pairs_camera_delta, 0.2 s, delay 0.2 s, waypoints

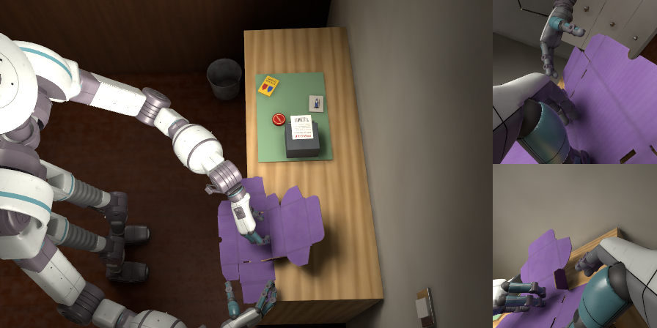R 11 403 1523, 10 -73 68, 98 -5 -19, 119, tips 22 -14 152, 30 129 154, 6 131 155. L 52 225 1621, 57 34 75, -10 -88 47, 55, tips 21 -21 153, 30 -95 155, 6 -96 155. Base. Camera 2393, -3 -42 -91

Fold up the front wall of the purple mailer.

R: position x=-95 y=+17 z=+17 rotation rx=+4.4 ry=+5.0 rz=-3.7 thumb thumb_x=+0 thumb_y=+0 thumb_z=+0 index index_x=+0 index_y=+1 index_z=+0 middle middle_x=+0 middle_y=+0 middle_z=+0 | L: position x=+2 y=+7 z=+20 rotation rx=-0.7 ry=-0.8 rz=+0.7 grip=-1 thumb thumb_x=+11 thumb_y=-1 thumb_z=+0 index index_x=+2 index_y=+1 index_z=-1 middle middle_x=-1 middle_y=+0 middle_z=+0 | base forward=+1 left=+0 turn_left=+0.0
